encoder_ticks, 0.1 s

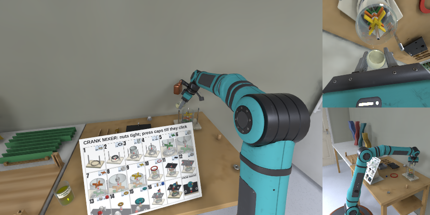R joints -7 13 88 23 67 -66, 825 174 940, 17 39 -91, -91 42 0, 43. Base. Camera -66 252 1393, 88 6 -47, 7 -100 -1
1970,2199,3048,2313,2807,1302,43,0,0,2048

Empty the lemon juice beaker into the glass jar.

1992,2185,3086,2422,2762,1226,33,0,0,2048
